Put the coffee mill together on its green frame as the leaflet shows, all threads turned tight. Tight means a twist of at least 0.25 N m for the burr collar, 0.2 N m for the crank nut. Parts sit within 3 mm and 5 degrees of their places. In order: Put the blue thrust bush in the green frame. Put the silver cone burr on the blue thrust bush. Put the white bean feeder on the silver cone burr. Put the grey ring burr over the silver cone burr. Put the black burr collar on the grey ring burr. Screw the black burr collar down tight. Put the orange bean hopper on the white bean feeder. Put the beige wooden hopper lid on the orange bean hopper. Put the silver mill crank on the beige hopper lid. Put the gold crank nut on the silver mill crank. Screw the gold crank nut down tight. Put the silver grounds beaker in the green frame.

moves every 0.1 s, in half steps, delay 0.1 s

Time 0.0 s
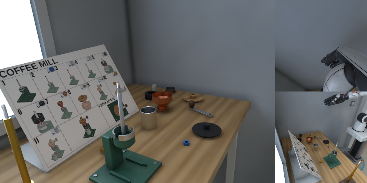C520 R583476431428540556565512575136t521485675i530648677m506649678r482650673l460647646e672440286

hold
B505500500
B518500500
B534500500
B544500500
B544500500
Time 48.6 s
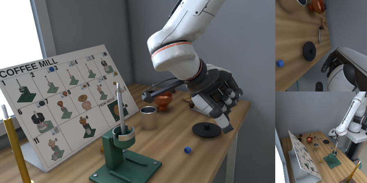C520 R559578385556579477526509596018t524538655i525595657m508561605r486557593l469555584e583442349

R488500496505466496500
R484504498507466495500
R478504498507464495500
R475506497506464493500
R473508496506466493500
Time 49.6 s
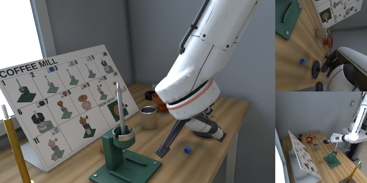C520 R545582386565570530459499591018t524538655i525595657m508561605r486557593l469555584e577445337

R466512496505466492500
R466512496505466492500
R469512497507466491500
R473510496505468492500
R480508497504476494500
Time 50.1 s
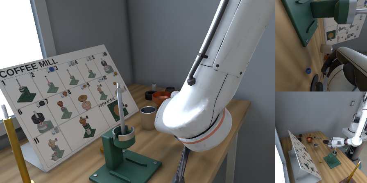C520 R535585387558561554432499574018t524538655i525595657m508561605r486557593l469555584e571449333

R489506498503486497500
R496502500502492499500
hold
hold
R504508499
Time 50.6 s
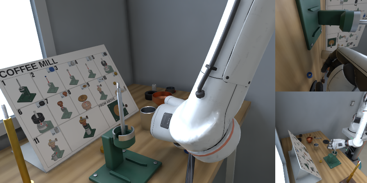C520 R532586387554558561425500566018t524538655i525595657m508561605r486557593l469555584e570450331

R507520495499500503500
R507526495
R506526498498500501500
R502522499
R502518499
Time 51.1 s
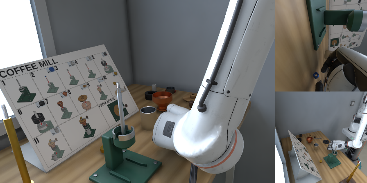C520 R533591386553559561425500566018t524538655i525595657m508561605r486557593l469555584e567453330

R502510499
hold
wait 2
R503500501
R501502502
R501504502
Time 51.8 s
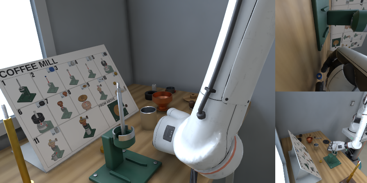C520 R533594386553559560425500566018t524538655i525595657m508561605r486557593l469555584e565455330

R503504501
R503504501
R503504501
R500502500
R503498501
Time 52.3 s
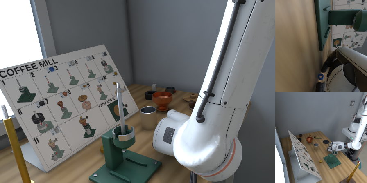C520 R533595386553559560425500566018t523538655i525595657m508561605r486557593l469555584e564456330

Rt501500500
hold
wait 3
R500498500t500505500i500495500
hold
Ri500495500
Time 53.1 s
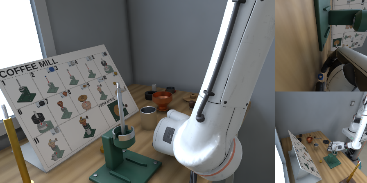C520 R532595386553559560425500566015t524541655i525593657m508561605r486557593l469555584e564456330

Rt500502500i500494500
hold
Rt500502500i501494500
Rt500503500i501494499
Rt500503500i501494499
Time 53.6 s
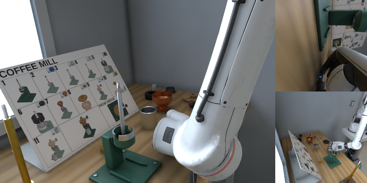C520 R532595386553559560425500566007t524545655i525586657m508561605r486557593l469555584e564456330

Rt500504500i500494500
Rt500499500i500499500
Rt500501498i500498498m500501499r500501499l501501499
Rt501504498i501496497m500500496r500500496l501501496
Rt501505498m501500495r500500496
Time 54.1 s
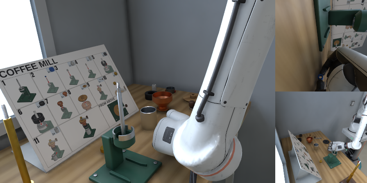C520 R532595386553559560425500566004t524546654i526582656m509561604r486557593l470556584e564456330

Rt501504499m500500495r500500496l501501496
Rt500502500i500498500m500500495r500500496l501501497
Rm500500496r500501496l500501497
Rm500501497
R503492501m500501499r499502499
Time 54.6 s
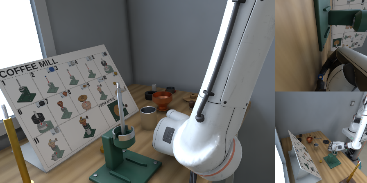C520 R532595386553559560425500566004t524547655i526582657m509561596r486557586l470557577e564456330

R503474501
R502458499497500503500
R499450498494498507500
R492448497488496513500
R488456496482496520500t501503499i501497498r500500499
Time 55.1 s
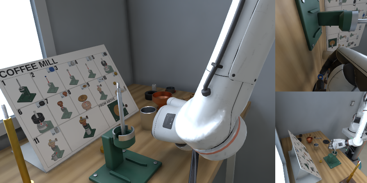C520 R532586385550563559424499565004t524547655i526582657m509562595r486559585l470557577e571449331

R483460496478496526500t501504499i501496498m500500499r500501498l500500499
R481462496476496526500t501504498m500501497r500501497l500501498
R481462496476496526500t500505498i500495498m500501496r500501497l500501497
R481462496477498528500m500501496r500501497
R481462496477500528500r500501497l500501498
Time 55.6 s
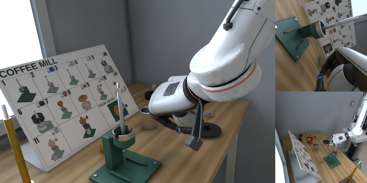C520 R525577383530584545422494563004t524547654i526581657m509563592r486560582l469558575e591436336

R481462496476498526500m500500498
R481462496476498526500r499501498l501501499
R481462495476500526500l501500499
R479460495476500526500
R479460495473500525500t501503499i501497498
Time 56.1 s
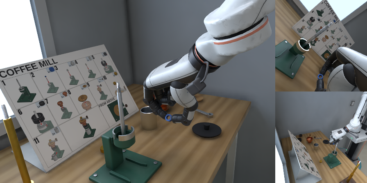C520 R517567381506597525424489564004t524547654i526581657m509563589r485561579l469559572e610430338

R477460496473498525500m500500501r500500501l501500501
R475460497473498525500t500502499i500498499m500500503r500499503l501499502
R474458495473498523500m500499504r500499503l501499503
R474456495472498522500r500499503l501499503
R473456496472498522500m500500503l501499502
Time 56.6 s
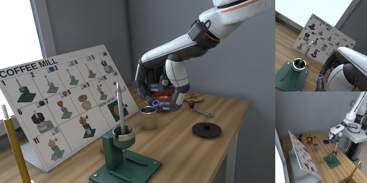C520 R509556378483599499426488566004t524547655i526581657m509563593r486560582l469558575e622429338

R470456494469496520500m500500502r500500502
R468454495469494519500r500500501
R466452496468494517500t501503499i501496498
R468454495469492514500t501504499m500500498r500500498l500501499
R468456495471490513500t500503499
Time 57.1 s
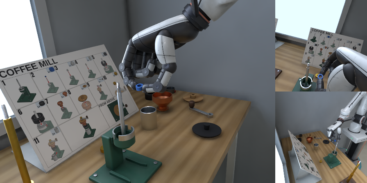C520 R500545375468591473425493566004t524547654i526581657m509562595r486559584l470557576e624429338

R471462496476492509500t500504498m500501498r500501498l500501498
R478472498481494507500m500501498r500501498
R489484498489496504500t501505498i501495498m500501498r500501498l501501498
R497492499m500501498r500501498
R500496500499500503500t500503499i500497498m500500498
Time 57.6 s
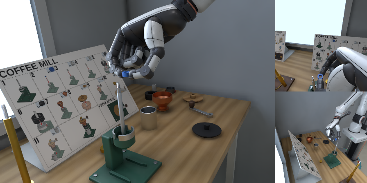C520 R493536373464581453421500561004t524547654i526581656m509564591r486560581l469559574e619429341

Rt500502500i500498499m500499501r499500500l500499501
Rm500499503r500499502l501499502
Rm500499504r500499503l501499503
R498498494502500499500t500502499m500500504r500499503l501499503
R489500483505500496500
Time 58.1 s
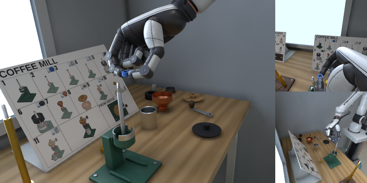C520 R492536373464581453421500561004t524547655i526581657m509562594r486560583l470558576e619429341

R484500474508500493500
R482502475510500492500m500500501r500500501
R486506480509500495500t500503499i500497499
R494510490t500504498m500500499r500500499l500500499
R501508497t500503499m500500497r500501497l500501498
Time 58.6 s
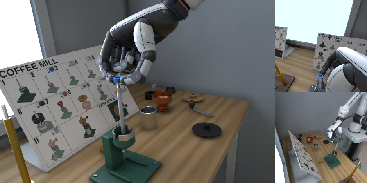C520 R488538367469585459421500561004t524547655i526581657m509563596r486559585l470557577e618429340

hold
R503500501t500502500m499500500r499500500l501500500
Rt500502499m500500502r500499502l501499501
Rl501499502
R503500501m500500502
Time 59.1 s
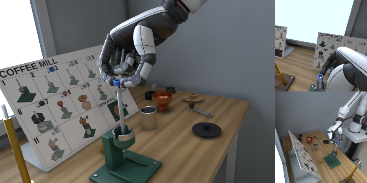C520 R488539367469585459421500561004t524547655i526581657m509562594r486559584l470557576e617429341

R503504501
R503508501
R502510499
R502510499
R503510501
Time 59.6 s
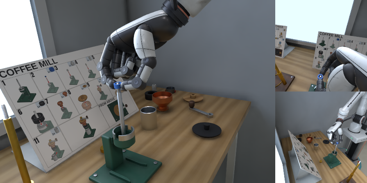C520 R488541367469585459421500561004t524547654i526581657m509562596r486559585l470557577e616429341

R503510501
R503510501
R502510499
R503508501
R503508501
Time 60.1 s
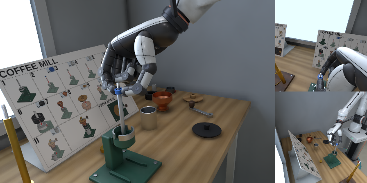C520 R488544367469585459421500561004t524547654i526581657m509562596r486559585l470557577e614430342

R501508502
R500506500
R502502499
hold
hold
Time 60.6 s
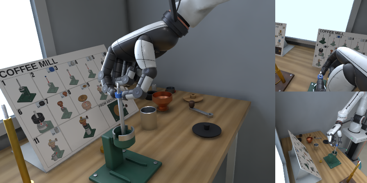C520 R488546367468585459421500561004t524547654i526581657m509562596r486559585l470557577e613430343

R503514501
R501534502
R501554502
R502564499
R502560499t501503499
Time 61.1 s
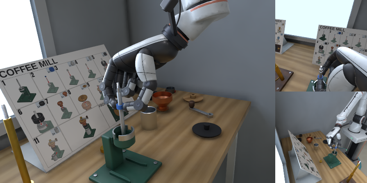C520 R488555367469585459420500561004t524546654i526581657m509562596r486559585l470557577e608431345

R503544501t501504499i501497498m500500498r500500499l500501499
R503528501i501496498m500501497r499501497l500501498
R503520501i500497499r500501498
R502510499t500501500i500499500m500500501r500500501l501499500
Rt500499500i500501500l500499502
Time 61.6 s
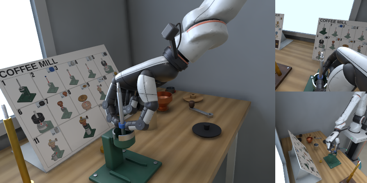C520 R488565368468585459421500561004t524547655i526581657m509563593r486560583l469558575e600434349

Rt500498500i500502500m500499502
Rt500498500i500502500l500500501
Rt500497500i500503500m500500501
Rt500494500i499506500m500500502r500499502l501500501
Rm500500503r500498504l501499503
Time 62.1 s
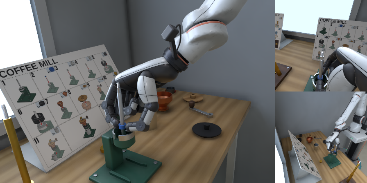C520 R488565368468585459421500561007t524545654i526585657m509562595r486559585l469557577e599434349

Ri499504500m500500507r500497505l501498504
Rm500500503r500498504l501498504
Rm500500503r500500503l500500502
Rm500500503r500500503l500500502
Rr500501502l500500502
Rt500501500m500500503r500501502
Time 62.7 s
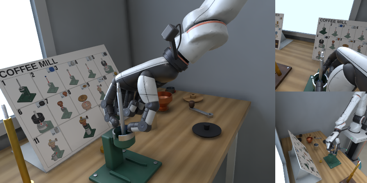C520 R488565367468585459421500561015t524540654i525590657m509562602r486557592l469555583e599434349

Rt500502500i500499499
R503498503t500504500i500497499m500500499r500500498l501501499
R511488511m500500496r500500496l501501497
R521478526t500503499m500500495r500500496l501501496
R528474549500502500500t500501500i500502500m500500503r500500503l500500502
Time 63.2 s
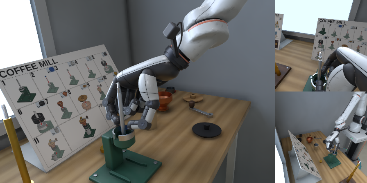C520 R489564369468585459421500561010t524543654i525587656m509562602r486557591l470556582e600434349

R520484540m500500503r500500503l500500503
R508494514m500500503r500500503
Rm499501502l500500501
R502498499t500498500i500501500
R505498513t500493500i499507500m500500501
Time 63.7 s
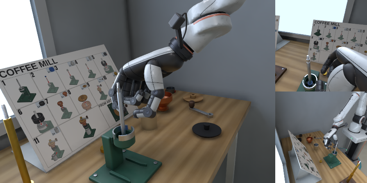C520 R493561375468585459421500562011t524544654i525590656m509562605r486557593l470556584e604433349

R510498532498502501500t499491500i498508500
R514498559498504501500i499506500
R518498581499506503500
R524500596499508503500
R525500604498508501500
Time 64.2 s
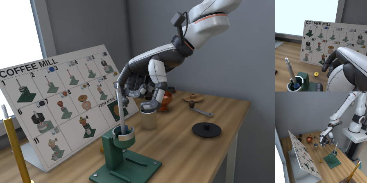C520 R496561390466585459423500564024t523535654i524598656m509562605r486557594l470556584e603434353

R525498604498506501500
R525498604499506503500
R525498604499508503500
R523500605500508500500
R519502604500508500500
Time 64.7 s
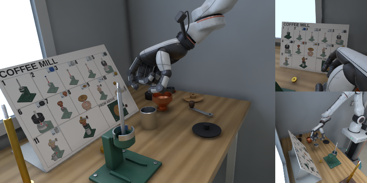C520 R503561419462583459427500569024t523535654i524598656m509562605r486557594l470556584e602438366

R512506605499508503500
R506512605499508503500
R499516603501508502500
R492522602501508502500
R482528599501508502500
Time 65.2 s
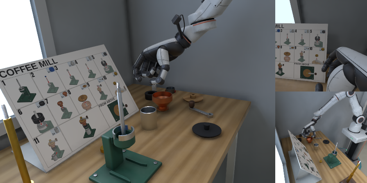C520 R504565449458582460432501573024t523535654i524598656m509562605r486557594l470556584e599447382

R475534597
R468536594503506501500
R462540590503508503500
R457542587
R457542583501506504500
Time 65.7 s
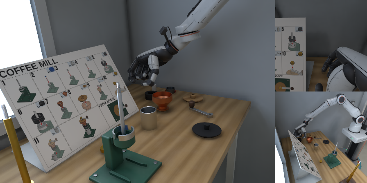C520 R497576475457581461435501576024t523535654i524598656m509562605r486557594l470556585e592466399

R459540576
R465532560503506503500
R473520542
R485506521
R491500505
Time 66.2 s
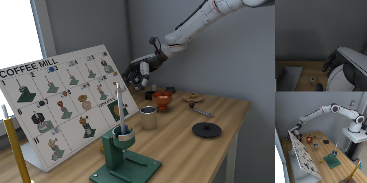C520 R489585491455581461436502577024t523535654i524598656m509562605r486557594l470556585e587491410

hold
hold
hold
R501498497500502500500
R498500494
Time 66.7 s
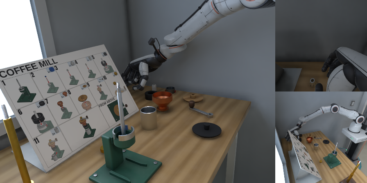C520 R488586492454581463437500578024t523535654i524598656m509562605r486557594l470556585e586492410

R488506485
R477514474
R475524469
R477528473
R488528485
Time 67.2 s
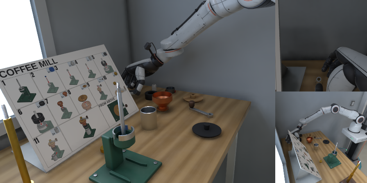C520 R483590487454581463437500578024t523535654i524598656m509562605r486557594l470556585e584492409

R497524493
R501514497
hold
hold
Rt501507500i500496500
Rt501508500i500495500
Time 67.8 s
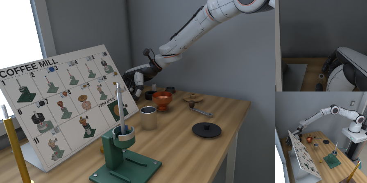C520 R482595486454581463437500578024t523535654i524598656m509562605r486557594l470556585e582494409

Rt501506500
Ri500495500
Ri501495500
Ri501495500
Rt500502500i501495500
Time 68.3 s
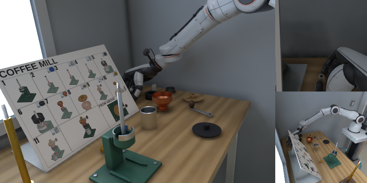C520 R482595486454581463437500578012t525542654i525591656m509561605r486557594l470556585e582494409

Rt500503500i500495500
Rt500504500i499500500
Rt500504500
Rt500500499i500498499
Rt500501498i501494498m500500497r499500497l501500498
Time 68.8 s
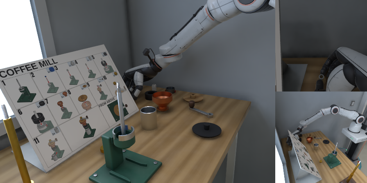C520 R482595486454581463437500578008t525546655i525588657m509562605r486557594l470556585e582494409

Rt500503498i501492497m500499495r500500496l501501496
Rt500505498i501494498r500500496
Rt501506498i501494498m500500495r500500496l501501496
Rm500500495r500500496l501501497
Rm500500496r500501496l500501497
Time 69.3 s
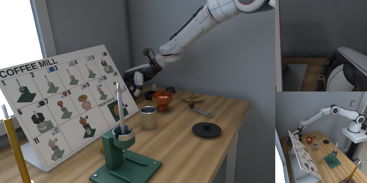C520 R482595486454581463437500578007t525544654i525585656m509561600r486557589l470557580e582494409

Rm500500496r500501496l500500497
Rm500500496r499501496l500501497
R501494497t500506498m500500496r499501496l500501497
R500476496m500501497l500501497
R505454490t500507498i501494498m500502498r500502498l500501497
